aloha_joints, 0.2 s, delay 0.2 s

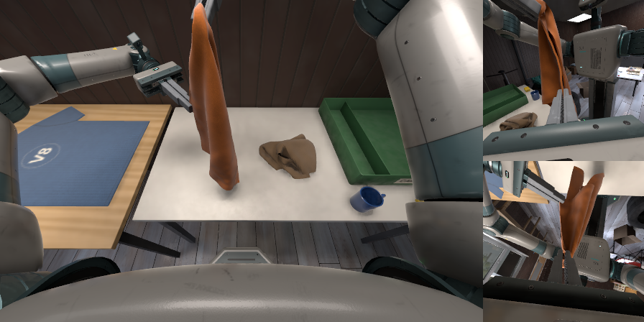R joints 111 5 -85 54 161 -112 -98, 505 72 549, -75 31 -58, -25 -95 -19, 6. L joints 95 43 -102 83 -7 93 -98, 515 143 362, -68 -71 -18, -73 69 2, 3. Torso joints 706. Base. Head 0 54. Camera 130 2 640, 58 0 -82, 0 -100 0
[1.652, 0.754, -1.785, 1.446, -0.115, 1.620, -1.715, 0.02, 1.933, 0.085, -1.485, 0.944, 2.815, -1.954, -1.703, 0.05, 0.706, 0.000, 0.000, 0.000, -0.001, 0.950]

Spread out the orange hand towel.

[1.725, 0.813, -1.807, 1.479, -0.156, 1.572, -1.638, 0.00, 1.905, 0.156, -1.411, 1.034, 2.737, -1.865, -1.528, 0.04, 0.705, 0.000, 0.000, 0.001, -0.001, 0.950]
